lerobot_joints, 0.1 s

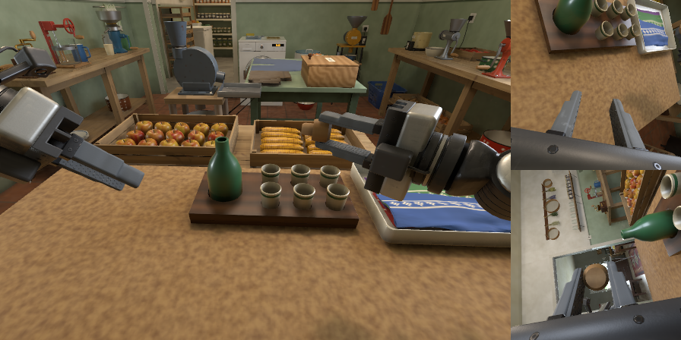R joints 90 50 -91 117 143 2 37, 472 8 1018, 41 91 0, -1 0 -100, 30. L joints 84 99 -55 135 120 -67 31, 328 250 987, 43 -52 -74, -27 -85 45, 38. Torso joints 271. Base. Head 15 33. Camera 126 23 1164, 81 22 -54, 26 -97 0
{"right_j1.pos": 90.1, "right_j2.pos": 50.4, "right_j3.pos": -91.3, "right_j4.pos": 117.5, "right_j5.pos": 142.5, "right_j6.pos": 1.8, "right_j7.pos": 37.3, "right_grip.pos": 27, "left_j1.pos": 83.8, "left_j2.pos": 98.9, "left_j3.pos": -55.1, "left_j4.pos": 135.0, "left_j5.pos": 119.7, "left_j6.pos": -67.4, "left_j7.pos": 30.9, "left_grip.pos": 35, "t1.pos": 270.9, "forward.pos": 0.0, "left.pos": 0.0, "turn_left.pos": 0.0, "pan.pos": 15.1, "tilt.pos": 33.0}

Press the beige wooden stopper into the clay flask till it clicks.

{"right_j1.pos": 90.1, "right_j2.pos": 50.3, "right_j3.pos": -91.3, "right_j4.pos": 117.4, "right_j5.pos": 142.5, "right_j6.pos": 1.8, "right_j7.pos": 37.3, "right_grip.pos": 0, "left_j1.pos": 83.8, "left_j2.pos": 98.8, "left_j3.pos": -55.1, "left_j4.pos": 135.0, "left_j5.pos": 119.7, "left_j6.pos": -67.4, "left_j7.pos": 31.0, "left_grip.pos": 35, "t1.pos": 270.9, "forward.pos": -0.1, "left.pos": 0.0, "turn_left.pos": 0.0, "pan.pos": 15.0, "tilt.pos": 33.0}
